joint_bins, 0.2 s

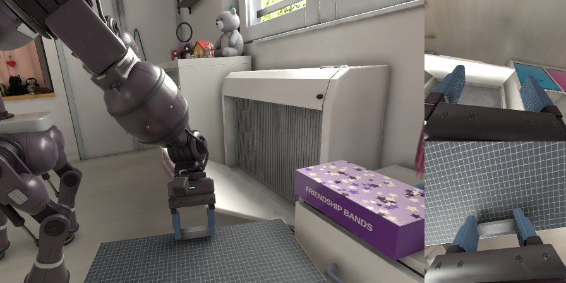R joints 57 76 -58 79 49 -56 -35, 557 -581 390, -11 -40 -91, -97 26 0, 59. L joints 95 29 -66 133 57 -115 113, 457 -35 695, 0 0 -100, 0 100 0, 94. Torso joints 11. Camera 438 -1027 707, 34 90 -27, 93 -37 -6

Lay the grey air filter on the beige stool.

128 128 128 128 128 129 129 218 128 128 128 128 128 128 128 255 128
